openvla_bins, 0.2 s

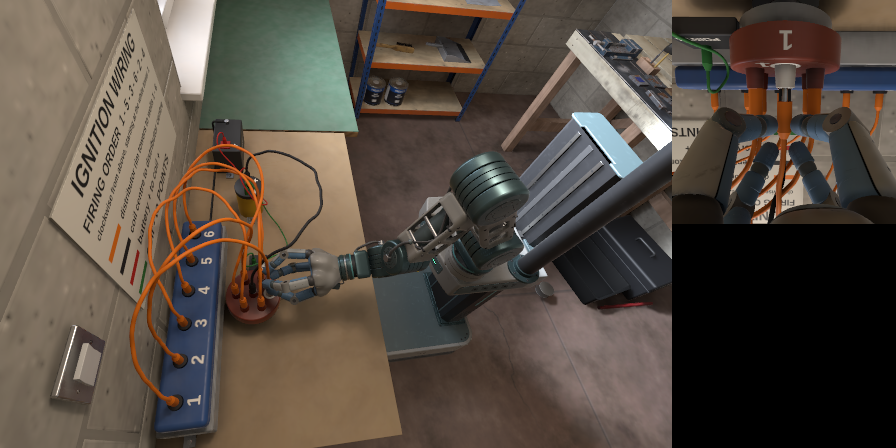R -147 128 775, -98 17 4, 0 23 -97, 24, tips 0 -22 158, 23 0 158, 0 21 158, -22 0 157. Base. Camera 1715, 14 -54 -83

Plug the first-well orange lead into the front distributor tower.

128 128 128 128 128 128 28 128 126 127 130 128 128 128 125 127 131 128 128 128 128 128
